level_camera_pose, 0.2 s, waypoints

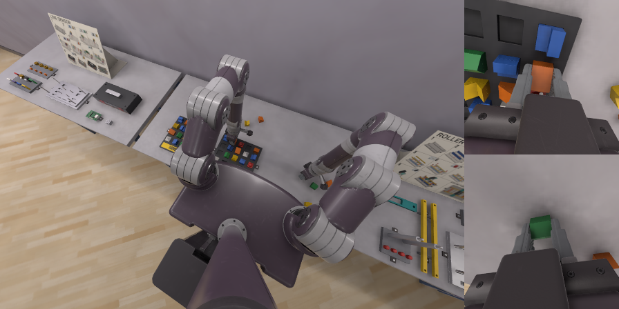R 408 864 205, 0 100 1, 90 0 44, 29. L 9 852 421, 0 100 1, 41 -1 91, 29. Base. Camera 888, 0 93 36, 100 0 0
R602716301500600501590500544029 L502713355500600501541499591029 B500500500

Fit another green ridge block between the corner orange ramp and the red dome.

R602716301500600501590499543017 L502714355500600500542499591017 B499500501
